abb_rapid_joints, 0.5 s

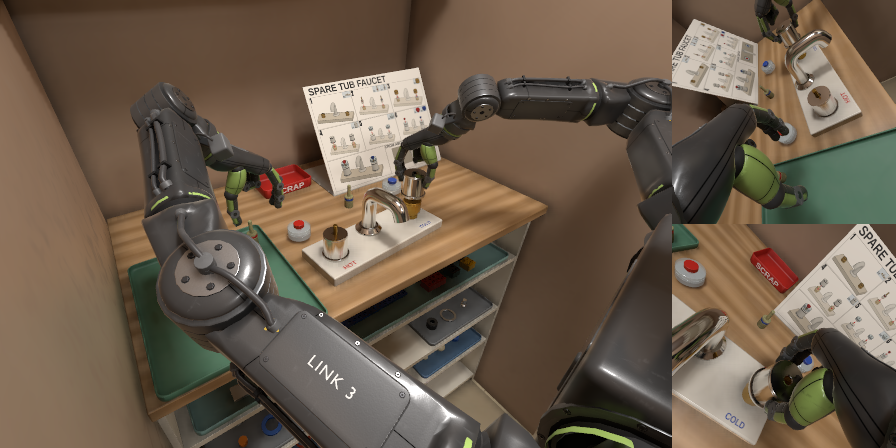R joints 123 59 -111 108 80 -68 51, 515 -269 126, -1 0 -100, 100 1 -1, 44, tips 15 16 124, 24 75 125, 6 75 125, -10 42 56, -22 42 51. L joints 100 13 -76 34 116 -91 -61, 608 87 161, -1 -1 -100, -5 100 -1, 68, tips 15 -5 124, 24 -88 126, 6 -89 125, -10 -40 66, -21 -39 59. Torso joints 307. Base. Camera 111 354 505, 60 -56 -57, -69 -72 -1
T_ROB_R: MoveAbsJ [122.6,59.4,-110.6,108.4,79.9,-67.5,50.9], vmax, fine, tool0;
T_ROB_R: g_MoveTo 43.6;
T_ROB_R: Set_thumb [15.3,16.5,124.2];
T_ROB_R: Set_index [24.3,75.2,125.4];
T_ROB_R: Set_middle [6.1,75.0,125.4];
T_ROB_R: Set_ring [-10.4,42.3,56.0];
T_ROB_R: Set_little [-22.0,41.8,51.0];
T_ROB_L: MoveAbsJ [99.9,13.4,-75.8,33.8,115.7,-90.9,-61.2], vmax, fine, tool0;
T_ROB_L: g_MoveTo 68.4;
T_ROB_L: Set_thumb [15.3,-5.1,124.4];
T_ROB_L: Set_index [23.5,-88.2,125.5];
T_ROB_L: Set_middle [6.4,-88.8,125.2];
T_ROB_L: Set_ring [-10.0,-40.4,65.8];
T_ROB_L: Set_little [-21.2,-39.4,59.3];
Set_torso [307.1];
Set_base [0.0,0.0,0.0];

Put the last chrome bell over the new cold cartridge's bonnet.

T_ROB_R: MoveAbsJ [121.2,59.7,-111.0,109.4,78.2,-66.5,52.1], vmax, fine, tool0;
T_ROB_R: g_MoveTo 29.2;
T_ROB_R: Set_thumb [16.1,37.1,120.2];
T_ROB_R: Set_index [22.8,64.1,123.4];
T_ROB_R: Set_middle [6.1,64.8,122.0];
T_ROB_R: Set_ring [-10.6,42.5,55.8];
T_ROB_R: Set_little [-21.5,41.8,50.9];
T_ROB_L: g_MoveTo 68.8;
T_ROB_L: Set_thumb [15.7,-4.8,124.3];
T_ROB_L: Set_index [23.6,-88.2,125.5];
T_ROB_L: Set_middle [6.5,-88.8,125.2];
T_ROB_L: Set_ring [-10.1,-40.4,64.9];
T_ROB_L: Set_little [-21.6,-40.1,59.0];
